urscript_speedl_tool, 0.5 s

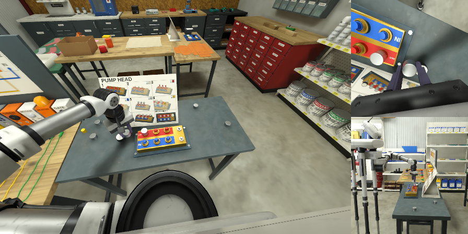R -247 499 321, -1 100 1, -73 0 -68, 33. Base. Head -7 50. Camera 607, 0 76 65, 100 0 0

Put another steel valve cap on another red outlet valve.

speedl(in_tool([0.111, -0.183, -0.056, 0.00, 0.01, -1.50]), a=5)
rq_move(203)
set_base([0.000, 0.000, 0.000])
set_head([0.00, 0.00])
